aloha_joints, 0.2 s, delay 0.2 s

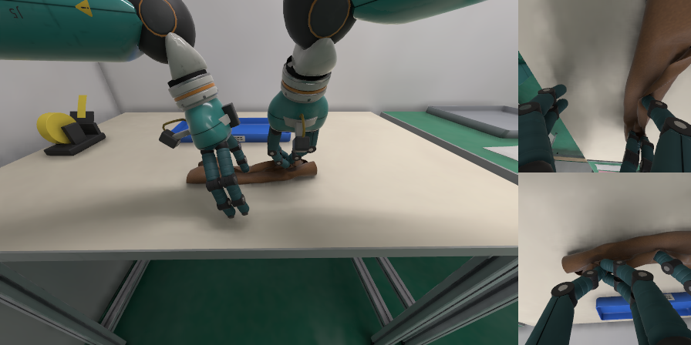R joints 92 43 -85 105 59 -74 0, 508 -58 47, 38 0 -93, 2 100 1, 0, tips 0 -7 146, 12 3 147, -12 3 147. L joints 75 45 -65 101 -98 71 66, 444 34 29, -5 -33 -94, 100 -3 -4, 108, tips 0 63 146, 12 -62 147, -12 -62 147. Torso joints 460. Base. Head 0 34. Camera 195 0 224, 83 0 -56, 0 -100 0
[1.305, 0.787, -1.142, 1.754, -1.703, 1.238, 1.146, 0.86, 0.000, 0.063, 0.146, 0.012, -0.062, 0.147, -0.012, -0.062, 0.147, 1.607, 0.746, -1.489, 1.834, 1.035, -1.291, -0.001, 0.00, 0.000, -0.007, 0.146, 0.012, 0.003, 0.147, -0.012, 0.003, 0.147, 0.460, 0.000, 0.000, 0.000, 0.001, 0.600]

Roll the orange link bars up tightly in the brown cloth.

[1.306, 0.786, -1.141, 1.752, -1.698, 1.242, 1.145, 0.86, 0.000, 0.063, 0.145, 0.012, -0.062, 0.147, -0.012, -0.062, 0.147, 1.607, 0.746, -1.489, 1.835, 1.035, -1.292, -0.001, 0.00, 0.000, 0.017, 0.133, 0.012, -0.015, 0.137, -0.012, -0.016, 0.138, 0.460, 0.000, 0.000, 0.000, 0.002, 0.599]
